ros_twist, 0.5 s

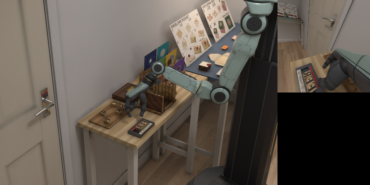R 472 -361 69, 20 27 -94, 80 -60 0, 23, tips 19 27 149, 20 86 150, 8 52 89, -13 48 79. Base. Camera 1650 863 1181, -60 -62 -50, -72 70 1

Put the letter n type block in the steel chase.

twist: {linear: {x: -0.029, y: -0.077, z: 0.015}, angular: {x: -0.40, y: 0.15, z: 1.02}}
gripper: {position: 0.023}
thumb: {thumb_x: 0.000, thumb_y: 0.000, thumb_z: 0.000}
index: {index_x: 0.000, index_y: 0.000, index_z: 0.000}
middle: {middle_x: 0.000, middle_y: 0.000, middle_z: 0.000}
ring: {ring_x: 0.000, ring_y: 0.000, ring_z: 0.000}
cmd_vel: {linear: {x: 0.000, y: 0.000}, angular: {z: 0.000}}
